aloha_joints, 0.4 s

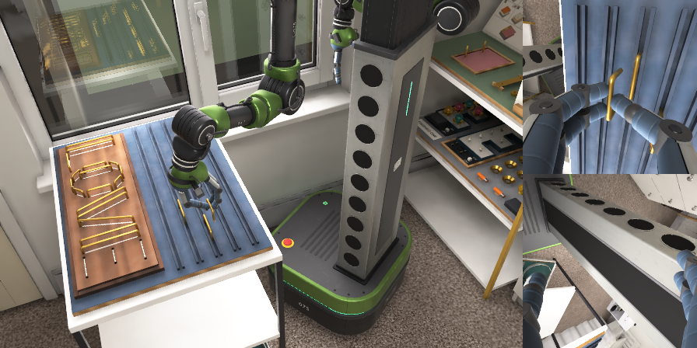R joints 0 -51 143 -160 92 3, 65 -145 910, -65 27 -71, -76 -20 62, 126, tips 0 -75 146, 12 74 147, -12 74 147. L joints 92 -3 115 12 -94 149, 63 571 888, -16 -26 -95, 49 82 -31, 1, tips 0 9 145, 12 -9 146, -12 -9 146. Torso joints 661. Base. Camera -613 1145 1754, 49 -56 -67, -78 -62 -5
[1.614, -0.046, 2.008, 0.204, -1.634, 2.607, 0.01, 0.000, 0.009, 0.145, 0.012, -0.009, 0.146, -0.012, -0.009, 0.146, -0.007, -0.889, 2.499, -2.799, 1.610, 0.047, 1.00, 0.000, -0.075, 0.146, 0.012, 0.074, 0.147, -0.012, 0.074, 0.147, 0.661, 0.000, 0.000, 0.000]

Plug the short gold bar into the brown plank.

[1.436, 0.344, 1.513, 0.145, -1.499, 2.765, 0.00, 0.000, -0.001, 0.141, 0.012, -0.001, 0.143, -0.012, -0.001, 0.143, -0.008, -0.889, 2.499, -2.799, 1.609, 0.048, 1.00, 0.000, -0.075, 0.146, 0.012, 0.074, 0.147, -0.012, 0.074, 0.147, 0.661, 0.000, 0.000, 0.000]
